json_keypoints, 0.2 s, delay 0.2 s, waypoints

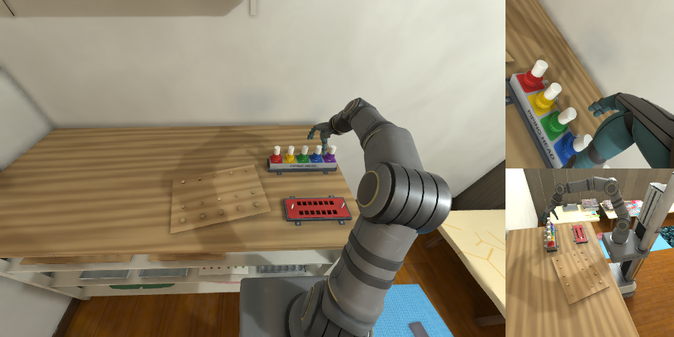R 576 -103 137, 1 0 -100, 96 27 1, 81, tips 13 -10 103, 21 88 105, 5 89 106. Base. Camera 20 156 583, 70 -2 -72, -3 -100 0
{"arm": {"points": [574.3, -103.3, 257.5, 527.1, -117.1, 137.0, 624.0, -89.8, 138.0], "thumb": [12.5, -9.7, 103.5], "index": [20.5, 88.0, 104.5], "middle": [5.5, 88.7, 105.7]}, "base": [0.0, 0.0, 0.000]}

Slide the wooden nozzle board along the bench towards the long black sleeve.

{"arm": {"points": [530.5, -60.3, 243.3, 498.4, -94.5, 121.9, 569.9, -23.8, 124.7], "thumb": [12.9, -9.3, 103.5], "index": [20.5, 88.2, 104.5], "middle": [5.4, 89.0, 105.6]}, "base": [0.1, -0.2, -0.001]}
